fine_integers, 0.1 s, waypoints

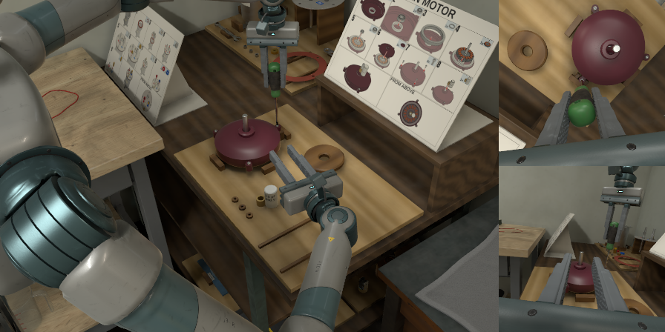R 600 61 201, 16 99 0, 99 -16 -1, 34. L 753 314 207, -4 -3 -100, -74 67 1, 33. Base. Camera 50 -782 1055, 36 66 -66, 84 -54 -8
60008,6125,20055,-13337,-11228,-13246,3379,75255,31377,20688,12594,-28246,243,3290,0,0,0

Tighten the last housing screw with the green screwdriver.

59974,6188,20117,-13309,-11320,-13259,3379,75106,31440,20290,5632,-30396,28,41,-21,26,4
